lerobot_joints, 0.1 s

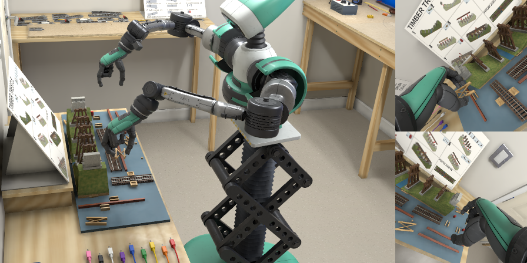R joints 99 67 -83 118 67 -76 54, 505 -228 201, 0 1 -100, 100 -1 0, 39, tips 15 10 125, 15 84 125, 6 44 74, -10 40 66, -22 39 60. L joints 109 62 -100 109 69 -64 43, 546 231 168, 0 8 -100, -99 16 1, 27, tips 15 -26 124, 23 -68 125, 6 -68 125, -10 -41 59, -22 -41 54. Torso joints 271. Base. Camera 777 1657 981, -28 -84 -46, -96 29 6
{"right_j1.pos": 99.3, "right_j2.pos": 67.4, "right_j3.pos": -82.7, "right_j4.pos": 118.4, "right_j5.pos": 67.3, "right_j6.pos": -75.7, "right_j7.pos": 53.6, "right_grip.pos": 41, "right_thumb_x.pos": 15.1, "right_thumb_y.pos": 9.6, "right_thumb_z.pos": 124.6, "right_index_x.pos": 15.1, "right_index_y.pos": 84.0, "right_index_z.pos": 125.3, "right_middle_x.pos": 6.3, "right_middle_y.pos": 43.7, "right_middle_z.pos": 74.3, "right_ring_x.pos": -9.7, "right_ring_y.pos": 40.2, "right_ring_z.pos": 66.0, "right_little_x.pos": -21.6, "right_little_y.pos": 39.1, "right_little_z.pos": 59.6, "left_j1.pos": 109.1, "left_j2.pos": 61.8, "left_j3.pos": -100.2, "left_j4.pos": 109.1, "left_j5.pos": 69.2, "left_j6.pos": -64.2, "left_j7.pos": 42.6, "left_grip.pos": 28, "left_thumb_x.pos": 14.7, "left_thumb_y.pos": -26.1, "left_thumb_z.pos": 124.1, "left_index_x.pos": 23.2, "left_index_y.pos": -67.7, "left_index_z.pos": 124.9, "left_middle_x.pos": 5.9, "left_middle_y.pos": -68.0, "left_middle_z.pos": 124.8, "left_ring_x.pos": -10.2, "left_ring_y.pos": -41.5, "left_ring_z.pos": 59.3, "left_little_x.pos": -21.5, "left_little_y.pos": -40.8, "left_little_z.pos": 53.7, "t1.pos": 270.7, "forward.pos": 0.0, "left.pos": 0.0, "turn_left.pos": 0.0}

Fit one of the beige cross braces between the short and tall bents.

{"right_j1.pos": 99.3, "right_j2.pos": 67.4, "right_j3.pos": -82.7, "right_j4.pos": 118.4, "right_j5.pos": 67.4, "right_j6.pos": -75.6, "right_j7.pos": 53.6, "right_grip.pos": 41, "right_thumb_x.pos": 15.1, "right_thumb_y.pos": 9.1, "right_thumb_z.pos": 124.6, "right_index_x.pos": 15.2, "right_index_y.pos": 83.8, "right_index_z.pos": 125.3, "right_middle_x.pos": 6.3, "right_middle_y.pos": 43.7, "right_middle_z.pos": 73.7, "right_ring_x.pos": -9.7, "right_ring_y.pos": 40.3, "right_ring_z.pos": 65.8, "right_little_x.pos": -21.4, "right_little_y.pos": 39.1, "right_little_z.pos": 59.7, "left_j1.pos": 109.2, "left_j2.pos": 49.1, "left_j3.pos": -98.5, "left_j4.pos": 100.9, "left_j5.pos": 67.6, "left_j6.pos": -69.2, "left_j7.pos": 49.5, "left_grip.pos": 13, "left_thumb_x.pos": 14.9, "left_thumb_y.pos": -30.6, "left_thumb_z.pos": 123.1, "left_index_x.pos": 23.3, "left_index_y.pos": -65.6, "left_index_z.pos": 124.7, "left_middle_x.pos": 5.9, "left_middle_y.pos": -65.8, "left_middle_z.pos": 124.2, "left_ring_x.pos": -10.5, "left_ring_y.pos": -41.5, "left_ring_z.pos": 59.3, "left_little_x.pos": -20.8, "left_little_y.pos": -40.2, "left_little_z.pos": 53.8, "t1.pos": 270.9, "forward.pos": 0.0, "left.pos": -0.1, "turn_left.pos": 0.0}
